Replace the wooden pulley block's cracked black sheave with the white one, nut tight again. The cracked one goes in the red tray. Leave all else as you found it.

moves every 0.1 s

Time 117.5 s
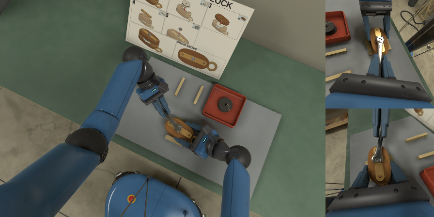C576 R520726288434560544556501583058e544660190 L505718303541571443420499440012e457649265

L500499499502493499500
L497499497501486499500
L497500496500489499500
L498500499
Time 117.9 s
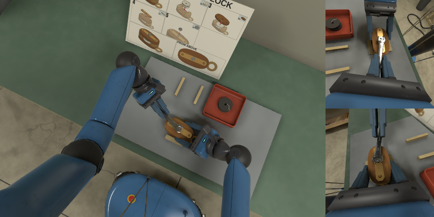C576 R520726288433560543555501583058e544660190 L505718302549571449428500431012e454653258

L496500502
L492499505
L490498506
R500499500501500500514 L490496506
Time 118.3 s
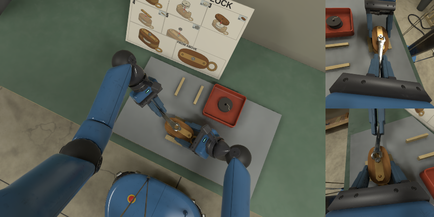C576 R520726288433560543555501584058e544660190 L502718303550571449428500430012e453653259

L492491504
L494488502
L497492501
R501499499
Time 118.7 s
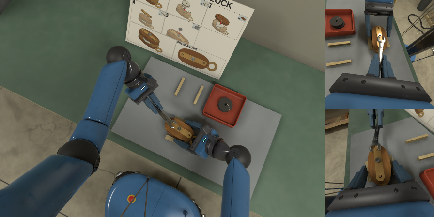C576 R520725288433560544555500584072e544660190 L499714305550571450429500430012e452653259

R508494494
R515487488 L502499499
R515476482500503500500 L512499494500498500500
R512470475499506499500 L523499488500497500500
